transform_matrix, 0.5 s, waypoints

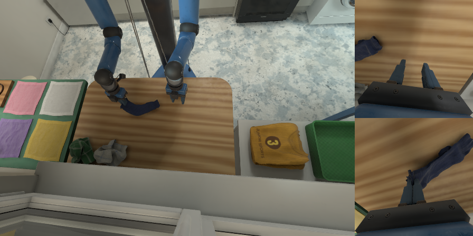R 467 -159 230, 11 -2 -99, 16 99 0, 6. L 461 161 260, 14 -2 -99, 17 99 0, 44. Base. Camera 812 276 1028, -31 -14 -94, -8 99 -12
right matrix: -0.982 0.156 0.110 0.467 0.155 0.988 -0.015 -0.159 -0.111 0.002 -0.994 0.230; gripper: 0.006
left matrix: -0.976 0.170 0.135 0.461 0.168 0.986 -0.021 0.161 -0.137 0.002 -0.991 0.260; gripper: 0.044
base: 0.000 0.000 0.000

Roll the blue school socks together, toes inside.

right matrix: -0.962 0.157 0.223 0.479 0.152 0.988 -0.040 -0.172 -0.227 -0.004 -0.974 0.291; gripper: 0.003
left matrix: -0.976 0.170 0.135 0.461 0.168 0.986 -0.021 0.162 -0.137 0.002 -0.991 0.260
